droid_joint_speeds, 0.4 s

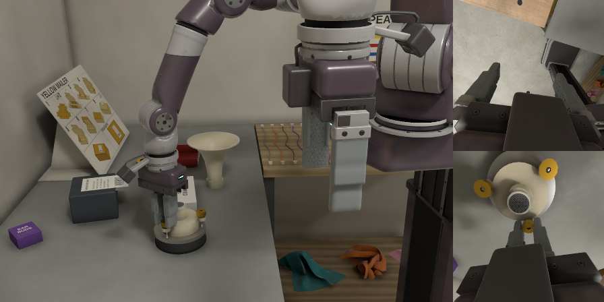R joints -23 56 22 75 0 26 151, 477 -14 900, 1 1 -100, -78 62 0, 20. L joints 51 6 17 104 0 54 -51, 277 461 1195, -1 0 -100, 0 -100 0, 94. Torso joints 839. Base. Camera 416 905 1399, -7 -93 -36, -100 9 -3

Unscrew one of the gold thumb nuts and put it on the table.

[0.00, -0.01, 0.01, -0.01, 0.01, 0.02, -2.23, 0.85, 0.00, 0.00, 0.00, 0.00, 0.00, 0.00, 0.00, 0.00, 0.000, 0.000, 0.000, 0.000]
